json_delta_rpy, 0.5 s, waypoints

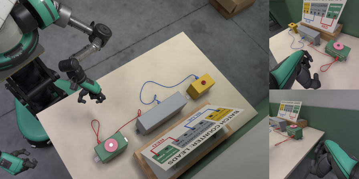R 474 -240 110, 7 55 -83, 99 5 12, 13, tips 17 27 106, 17 67 108, 6 43 74, -10 40 66, -21 39 60. L 489 89 172, 19 -42 -89, -64 -74 21, 27, tips 16 -18 107, 16 -76 107, 6 -44 74, -10 -40 66, -21 -39 59. Base. Camera 842 -117 1202, -23 35 -91, 73 68 8

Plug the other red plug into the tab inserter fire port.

{"done": true}
